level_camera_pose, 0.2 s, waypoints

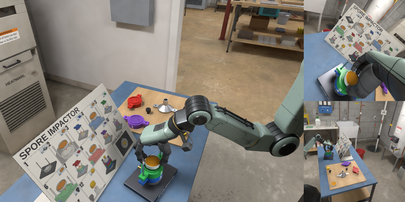R 19 611 526, 0 100 0, -96 0 26, 48, tips 20 21 149, 31 88 150, 8 88 150, -14 51 67. Base. Camera 1520, 2 57 82, 100 -3 0
R505653381500600500404500526048t500500500i500500500m500500500r500500500 B500500500

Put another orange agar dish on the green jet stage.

R505653381500600500404500526033t500510499i499496500m500495499r500499500
